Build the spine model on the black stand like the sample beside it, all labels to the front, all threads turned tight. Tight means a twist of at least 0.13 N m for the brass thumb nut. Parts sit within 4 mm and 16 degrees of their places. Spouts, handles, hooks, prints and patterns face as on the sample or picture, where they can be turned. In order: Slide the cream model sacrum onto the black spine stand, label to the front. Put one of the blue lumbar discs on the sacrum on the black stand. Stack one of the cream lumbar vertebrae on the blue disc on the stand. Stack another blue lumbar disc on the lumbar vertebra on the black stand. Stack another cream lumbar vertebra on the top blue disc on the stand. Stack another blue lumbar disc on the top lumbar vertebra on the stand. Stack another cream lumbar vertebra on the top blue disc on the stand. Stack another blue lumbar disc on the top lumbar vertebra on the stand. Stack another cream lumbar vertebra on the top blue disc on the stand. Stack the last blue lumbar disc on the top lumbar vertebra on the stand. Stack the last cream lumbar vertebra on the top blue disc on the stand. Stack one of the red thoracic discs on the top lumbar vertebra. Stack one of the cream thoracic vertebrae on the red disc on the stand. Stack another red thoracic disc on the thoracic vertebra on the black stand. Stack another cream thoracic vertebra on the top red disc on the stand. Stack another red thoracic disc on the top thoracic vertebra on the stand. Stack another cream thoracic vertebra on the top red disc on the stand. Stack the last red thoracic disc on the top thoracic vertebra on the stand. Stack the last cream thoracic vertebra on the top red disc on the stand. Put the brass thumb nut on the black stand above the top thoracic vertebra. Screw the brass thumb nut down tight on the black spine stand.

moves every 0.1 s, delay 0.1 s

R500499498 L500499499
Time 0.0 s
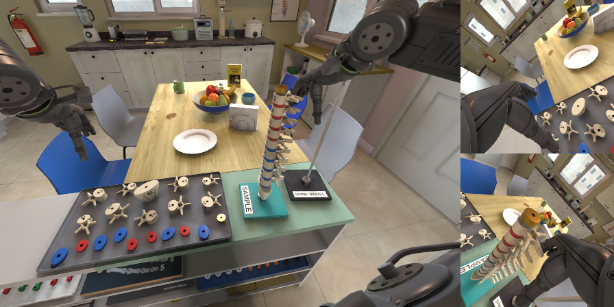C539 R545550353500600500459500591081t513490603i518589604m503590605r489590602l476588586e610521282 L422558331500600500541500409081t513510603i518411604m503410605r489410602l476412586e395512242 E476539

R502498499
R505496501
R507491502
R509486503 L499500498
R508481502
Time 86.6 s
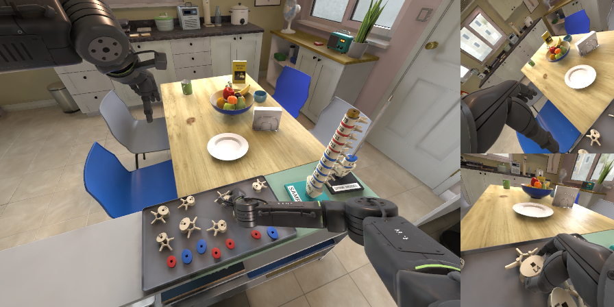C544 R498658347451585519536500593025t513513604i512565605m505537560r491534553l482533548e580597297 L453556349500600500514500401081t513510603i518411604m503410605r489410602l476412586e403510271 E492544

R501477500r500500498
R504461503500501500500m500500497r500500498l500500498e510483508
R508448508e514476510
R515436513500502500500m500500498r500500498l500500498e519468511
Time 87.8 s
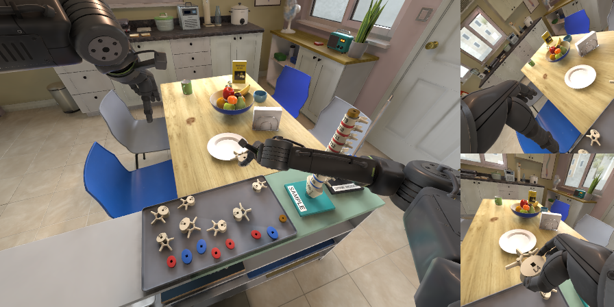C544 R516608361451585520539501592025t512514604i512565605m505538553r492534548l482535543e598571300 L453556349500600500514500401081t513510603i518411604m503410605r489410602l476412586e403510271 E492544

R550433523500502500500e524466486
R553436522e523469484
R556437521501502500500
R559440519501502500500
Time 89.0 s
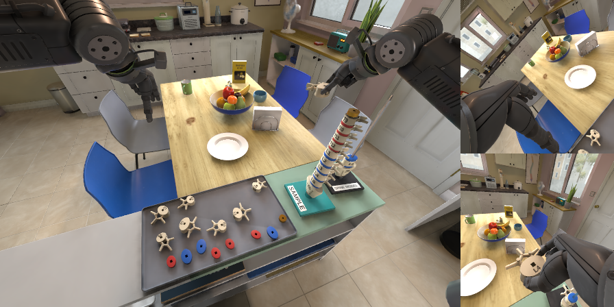C544 R573555379454585525548501588025t513514604i512565605m505538553r492535547l482535543e615549285 L453556349500600500514500401081t513510603i518411604m503410605r489410602l476412586e403510271 E492544

R582482496501514500500
R582492494500517499500
R578501493500519499500
R568509493500521499500
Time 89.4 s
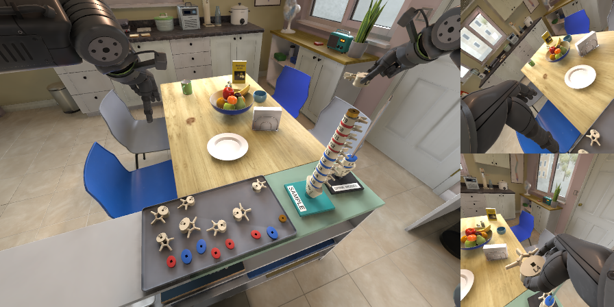C544 R599549379457585531559501581025t513514604i512565605m505538553r492535547l482535543e618548280 L453556349500600500514500401081t513510603i518411604m503410605r489410602l476412586e402510271 E492544

R557514495500521499500
R542516497500518499500
R529515499500514499500
R516510500500509500500
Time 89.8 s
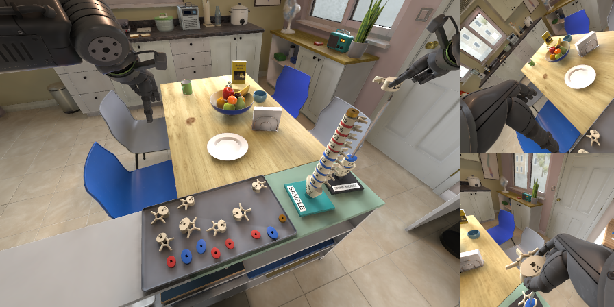C544 R619552378465585539575501566025t513514604i512565605m505538553r492535547l482535543e620549276 L453556349500600500514500401081t513510603i518411604m503410605r489410602l476412586e402510272 E492544

hold
hold
hold
hold
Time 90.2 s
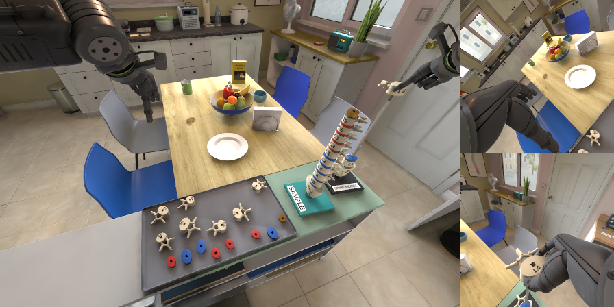C544 R624555378468585541580501560025t513514604i512565605m505538553r492535547l482535543e620550276 L453556349500600500514500401081t513510603i518411604m503410605r489410602l476412586e402510271 E492544

Rt500519496i503481496r500501499
hold
R497499499
hold
hold
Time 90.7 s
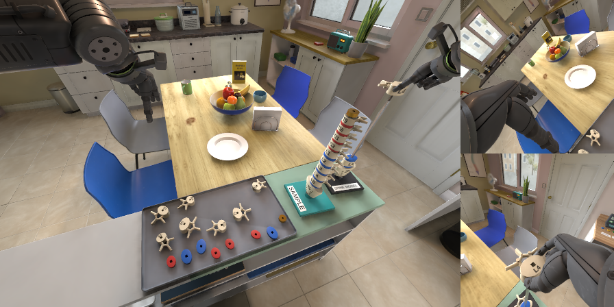C544 R623555378468585541580501560025t511514604i513565605m505538553r492536547l482535543e620550276 L453556349500600500514500401081t513510603i518411604m503410605r489410602l476412586e402510271 E492544

hold
hold
R499501498501500500500
R499503498502500500500
R499506498
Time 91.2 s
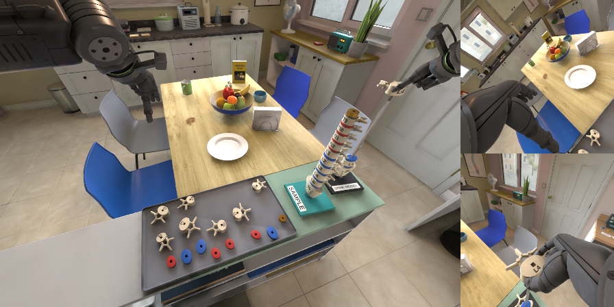C544 R623556378468585542580501560025t511514604i513565605m505538553r492536547l482535543e620550276 L453556349500600500514500401081t513510603i518411604m503410605r489410602l476412586e402510271 E492544

R499508498t503519497
R499511498
R499512499
R499515499
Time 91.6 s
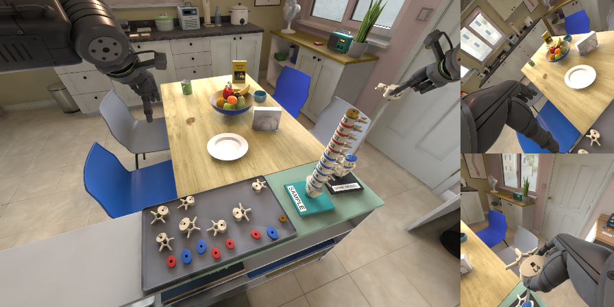C544 R623558378468584543580500560025t512514605i513565605m505538553r492536547l482535543e621550274 L453556349500600500514500401081t513510603i518411604m503410605r489410602l476412586e402510271 E492544

R499518499
R499525498
R499533498
R499547499
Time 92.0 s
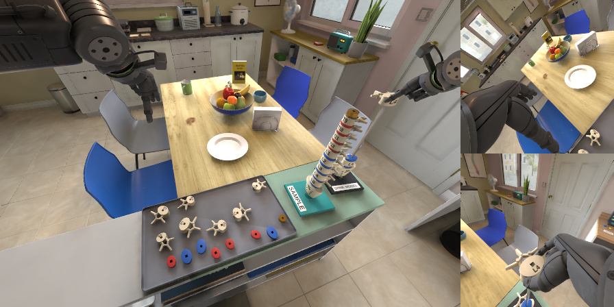C544 R623565378468585543580500560025t513513605i513565605m505538553r492536547l482535543e622552273 L453556349500600500514500401081t513510603i518411604m503410605r489410602l476412586e402510272 E492544

R499559499
R499568499
R499572499
R499573499e500510501
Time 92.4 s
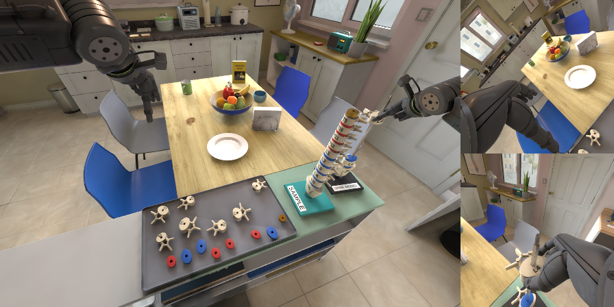C544 R623583379468584543580500560025t512513605i513564605m505538553r492536547l482535543e623555270 L453556349500600500514500401081t513510603i518411604m503410605r489410602l476412586e402510272 E492544

R499573499e498510504
R499570498
R499565498
R499554498
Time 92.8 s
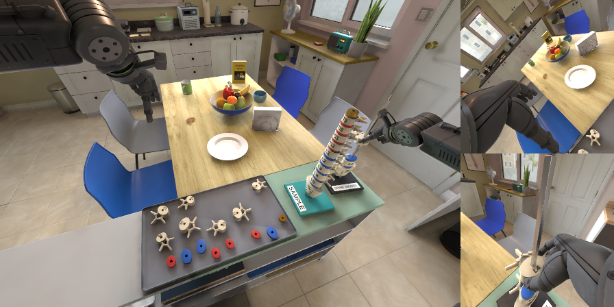C544 R623606379468584543580500560025t512513605i513564605m505538553r492536547l482535543e623558270 L453556349500600500514500401081t513510603i518411604m503410605r489410602l476412586e402510272 E492544

R499542498500500500500
R499530499
R499522499t502515497i501486497
R499514499t501505499i500495499
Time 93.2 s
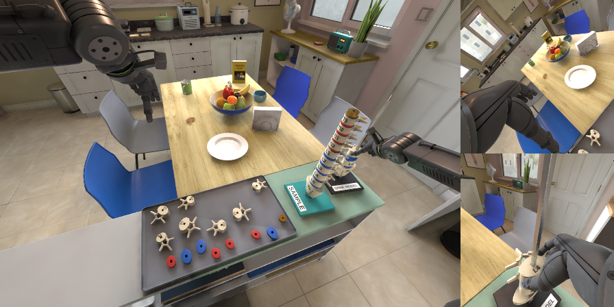C544 R623620378468584543580500560025t512513605i513564605m505538553r492536547l482535543e622562272 L453556349500600500514500401081t513510603i518411604m503410605r489410602l476412586e402510271 E492544

Rt500499500i500501500
Rt500499500
Rt500498500i501501500
Rt500498500i501502500
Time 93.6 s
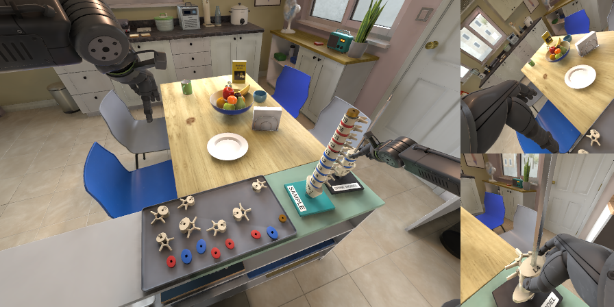C544 R623623378468584543580500560028t513511605i513566605m505538553r492536547l482535543e621563273 L453556349500600500514500401081t513510603i518411604m503410605r489410602l476412586e402510271 E492544

R499499499t500495500i500504500m500500501r500499501l500499501
Rt500497500m500499504r500497503l500500502
Rm500498506r500500504l500499503
R499497498i499501500m500499506r500499503l501498505
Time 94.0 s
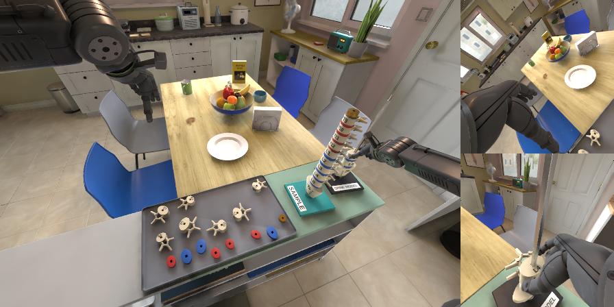C544 R623623378468584543580500560033t512508605i513570605m505537555r492534548l481535544e621563273 L453556349500600500514500401081t513510603i518411604m503410605r489410602l476412586e402510271 E492544

R500490495t500501500m500500505r500500506
R502482489500499499500t500503500i499498500m500500504l501499504
R504478474499493499500t500505500i500495500m500500502
R505479458498486498500t500502500i500498500m500500501
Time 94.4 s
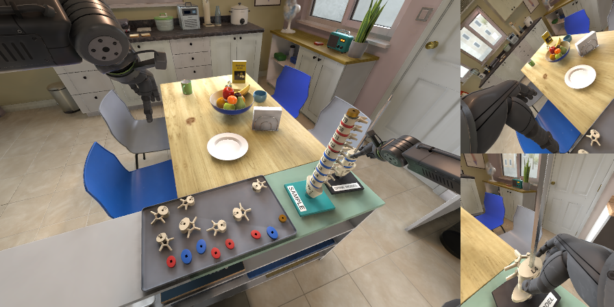C544 R623620377468585543580500560031t513509605i512570605m505536562r492534554l482533549e622562272 L453556349500600500514500401081t513510603i518411604m503410605r489410602l476412586e402510271 E492544

R502483451497481498500t500506500i501494500
R498487450496480498500t500499500i500501500
R494490454495480498500
R490491455495479498500
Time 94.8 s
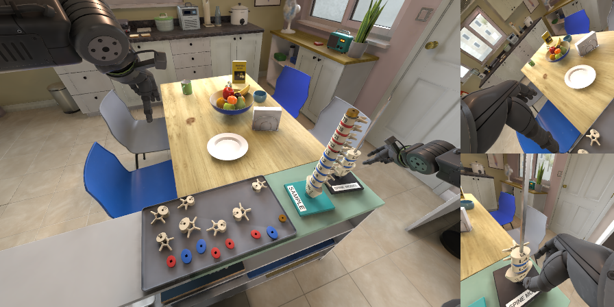C544 R624615363463587534567500574026t513512605i513566605m505536562r492534555l482533550e626556260 L453556349500600500514500401081t513510603i518411604m503410605r489410602l476412586e402510272 E492544

R481492448494473496500
R470493439493466495500
R457495433493461493500e502483459
R447498434494458493500
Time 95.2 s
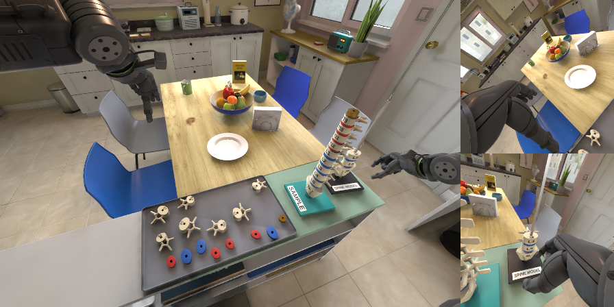C544 R618613346460590516543503590029t513510605i512568605m505536562r492534555l482533550e629549248 L453556349500600500514500401081t513510603i518411604m503410605r489410602l476412586e402510272 E492544

R437502440496457495500
R431506446497456497500
R425509453499457499500
R422511458499458500500
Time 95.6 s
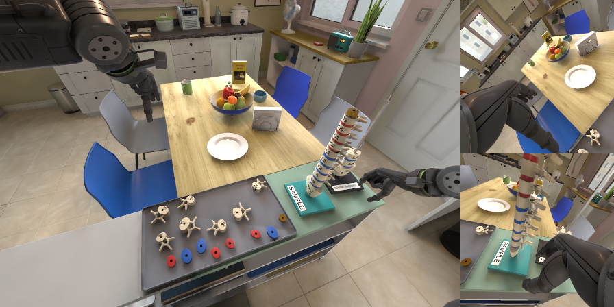C544 R600614327464593495500505600029t513510605i512568605m505536562r492534555l482533550e629545238 L453556349500600500514500401081t513510603i518411604m503410605r489410602l476412586e403510272 E492544

R419513463500460501500
R417514467500462502500
R416516472500463503500
R415517476499465503500
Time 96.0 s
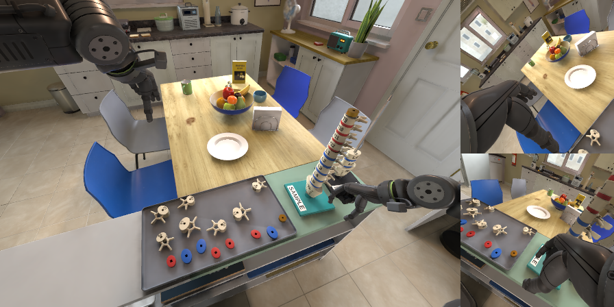C544 R575618315469593480459505591029t513510605i512568605m505536562r492534555l482533550e629547240 L453556349500600500514500401081t513510603i518411604m503410605r489410602l476412586e403510272 E492544

R414519479499466503500
R413519482499468504500
R413520485499469504500e479537572
R413520487499471504500
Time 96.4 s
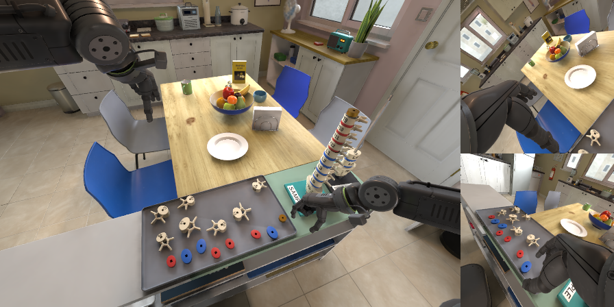C544 R549625309475592469429505570029t513510605i512568605m505536562r492534555l482533550e627555256 L453556349500600500514500401081t513510603i518411604m503410605r489410602l476412586e403510272 E492544

R413521490499472504500
R413521491499473503500
R413522494499475503500
R413522495499476503500
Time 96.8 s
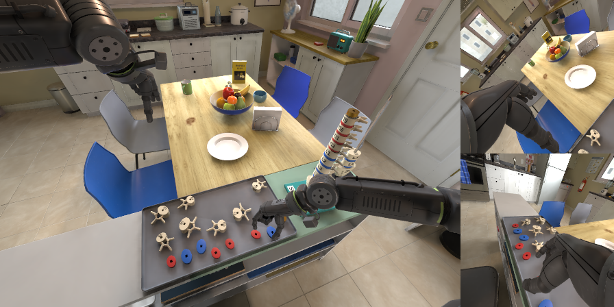C544 R522632305483590461411502545029t513510605i512568605m505536562r492534555l482533550e617567280 L453556349500600500514500401081t513510603i518411604m503410605r489410602l476412586e403510272 E492544

R413523497499478503500e424536559
R413523498499479502500
R414523500500481502500
R418523501501483501500
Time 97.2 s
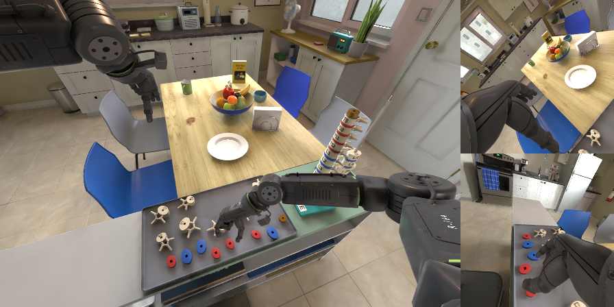C544 R496639304491589456402501521029t513510605i512568605m505536562r492534555l482533550e595579299 L453556349500600500514500401081t513510603i518411604m503410605r489410602l476412586e403510271 E492544

R427521501501487501500
R437518501501491501500
R452515500e448512506
R465513498502498501500
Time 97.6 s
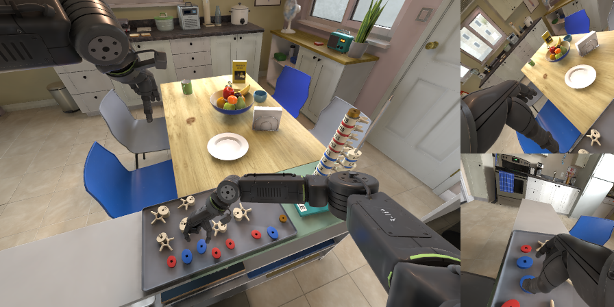C544 R474646305497589455400500506029t513510605i512568605m505536562r492534555l482533550e570588307 L454556349500600500514500401081t513510603i518411604m503410605r489410602l476412586e403510271 E492544

R479509498
R489505499
R496502499501501500500
hold
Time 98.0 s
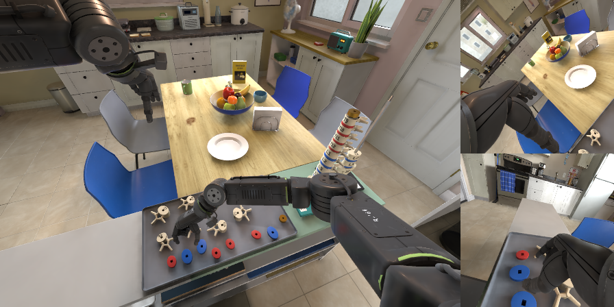C544 R466649305497590456400500505029t513510605i512568605m505536562r492534555l482533550e560590308 L454556349500600500514500401081t513510603i518411604m503410605r489410602l476412586e403510271 E492544

R500500499
hold
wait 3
R502500500
hold
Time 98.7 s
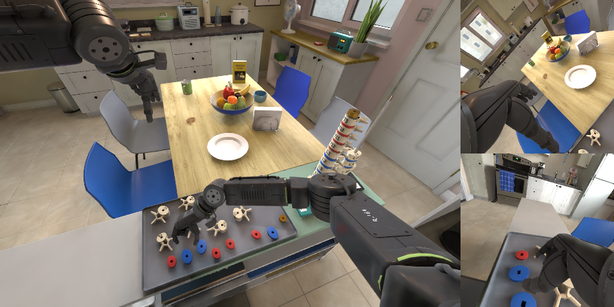C544 R466649305497590456400500506029t513510605i512568605m505536562r492534555l482533550e560590308 L454556349500600500514500401081t513510603i518411604m503410605r489410602l476412586e403510271 E492544

hold
R502500499
hold
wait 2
R500506491500502500500i500501500
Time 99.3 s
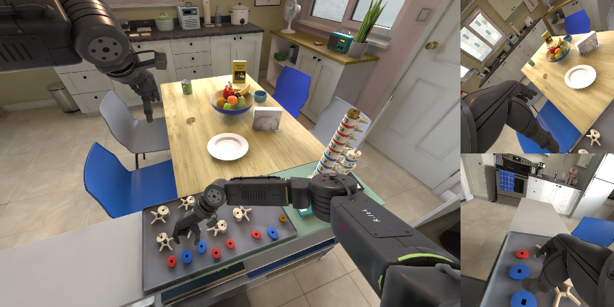C544 R467649305497590456400500506029t513510605i512568605m505536562r492534555l482533550e560590307 L454556349500600500514500401081t513510603i518411604m503410605r489410602l476412586e403510271 E492544

R499514484500503500500
R499523480500504500500
R499526482
R500524487500502500500
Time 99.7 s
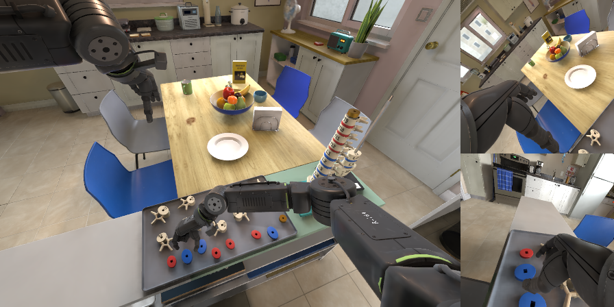C544 R466654301496590456400500509030t512510605i512569605m505536562r492534555l482533550e561592306 L454556349500600500514500401081t513510603i518411604m503410605r489410602l476412586e403510271 E492544

R500519492t500503500i500497500
R501513497t500505500i500495500
Ri500495500
R501503499t500505500i500495500
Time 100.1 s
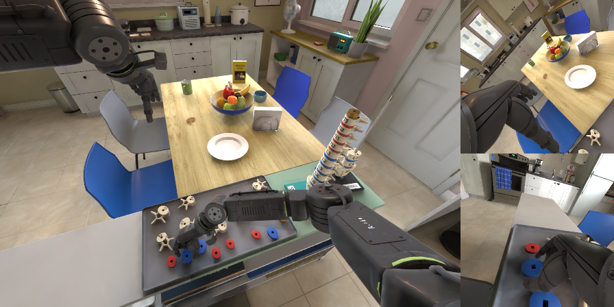C544 R466660298495590456400500510025t513513605i512565605m505536562r492534555l482533550e560596304 L453556349500600500514500401081t513510603i518411604m503410605r489410602l476412586e403510271 E492544

Rt500504500i500495500
Rt500504500i500495500
Rt500505500i500497500
Rt500504499i501496499
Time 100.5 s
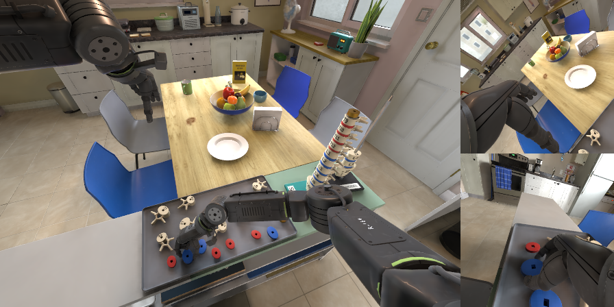C544 R466660298495590456400500510021t513516605i512561606m505536562r492534555l482533550e560596304 L453556349500600500514500401081t513510603i518411604m503410605r489410602l476412586e403510271 E492544

R500500499t500509498i501492498m500500498r500500498l500500498
Rt500508498m500500497
Rt500505499i500496499r500500498
R500498499500501500500t499504500i500497500m500500497r500500498l500500498
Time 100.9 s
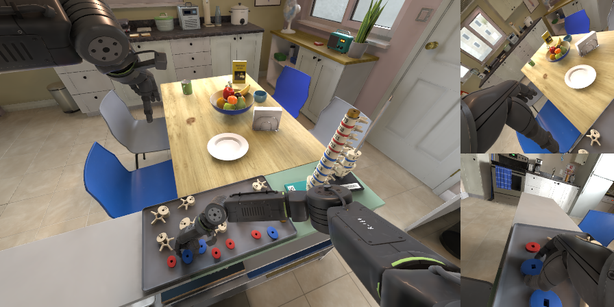C544 R466660298496590456400500510019t513517604i513560605m505536560r492534553l482533548e560596304 L453556349500600500514500401081t513510603i518411604m503410605r489410602l476412586e403510271 E492544

R501489500500503500500r500500498
R504477502500507500500e511485509
R511461507500513500500
R519448513500520500500
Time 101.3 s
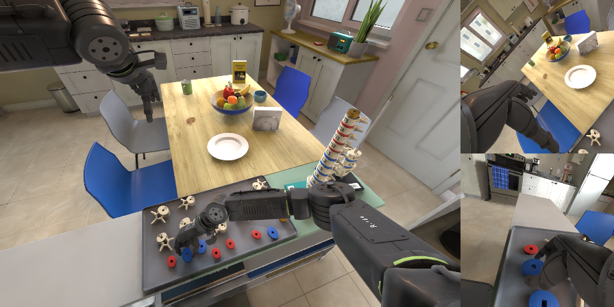C544 R466657299494590457401500514020t512517605i512561605m505537558r492534551l482533547e561594305 L454556349500600500514500401081t513510603i518411604m503410605r489410602l476412586e403510271 E492544

R529437521500524500500
R537431527500526500500t501505499i501494499m500500499r499501499l500501499
R543429531500526500500t501506499i501493499
R547429533500526500500t501507498i501492498m500500498r500501498l500501498
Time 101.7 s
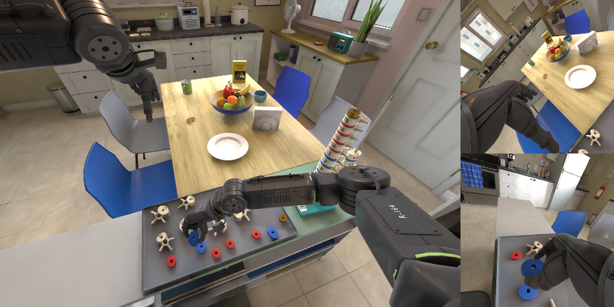C544 R475637306483590460408500539019t512517605i513561605m505537557r492534551l482534546e574584308 L453556349500600500514500401081t513510603i518411604m503410605r489410602l476412586e403510271 E492544

R550431534500525500500t501508498i501492498m500500498
R551432534500524500500i501492498m500500498r500501498l500501498e551460483
R553434534499523500500t501509499m500501498r500501498e549460479
R554435533499522500500e545461476
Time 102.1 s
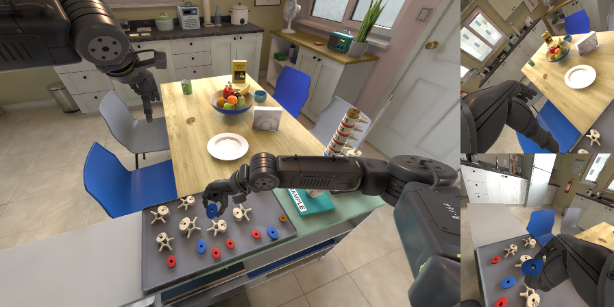C544 R490616317473590466422500562019t513517604i513560605m505537555r492535549l482535544e592572304 L453556349500600500514500401081t513510603i518411604m503410605r489410602l476412586e403510271 E492544

R556436533499522500500
R557436533500522500500
R559438533500522500500
R560439533500521500500
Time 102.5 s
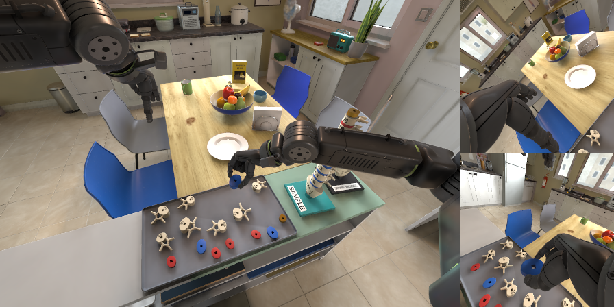C544 R507596328465590474439499579019t513517605i513560605m505538554r492536548l482535543e606561296 L453556349500600500514500401081t513510603i518411604m503410605r489410602l476412586e403510271 E492544

R562441533500521500500
R564442532500521500500
R565443532499522500500
R567445531499522499500
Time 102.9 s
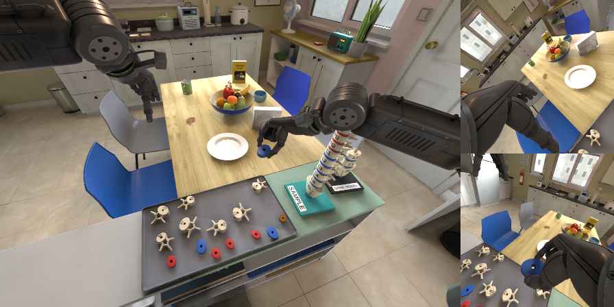C544 R526578339460590483459499591019t513517605i513560605m505538554r492536548l482535543e615553286 L453556349500600500514500401081t513510603i518411604m503410605r489410602l476412586e403510271 E492544

R569447531499522499500e511485481
R570450530500522499500e510486482
R572453529500522500500
R574457529500522500500
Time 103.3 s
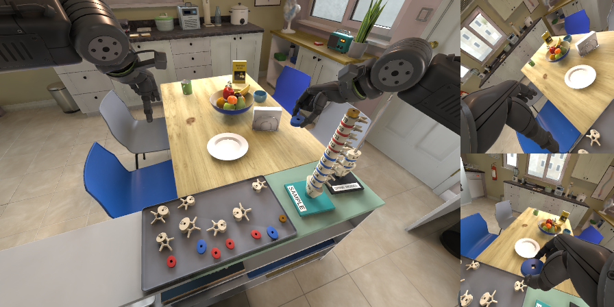C544 R547561350457590492482500598019t513517605i513560605m505538554r492536548l482535543e619549279 L453556349500600500514500401081t513510603i518411604m503410605r489410602l476412586e403510271 E492544

R577461528500522500500
R579466528500522499500
R581472527500522499500
R583479527500521499500
